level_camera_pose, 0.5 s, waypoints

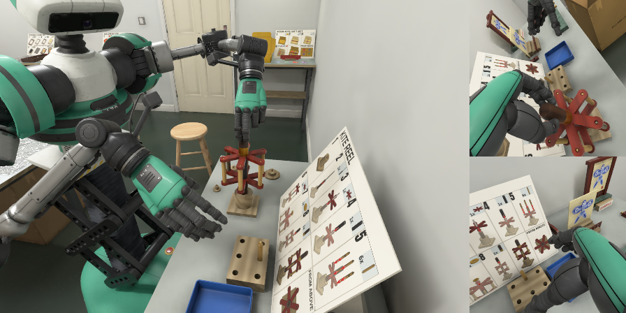R -65 324 371, 57 75 32, 48 1 -88, 96, tips 15 -12 123, 21 106 124, 4 106 125, -13 107 122, -28 104 102. L 14 298 607, -1 100 2, 9 -1 100, 20, tips 15 -29 124, 24 -64 126, 6 -64 125, -10 -40 59, -21 -40 53. Base. Camera 549, -2 52 86, 100 3 0
R484581343557575532548501412096t500500500i500500500m500500500r500500500l500500500 L503575402499600502509499600020t500500500i500500500m500500500r500500500l500500500 B500500500

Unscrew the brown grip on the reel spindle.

L503575402498600501421498561005t502485496i499508498m500507498r500499498l500499498
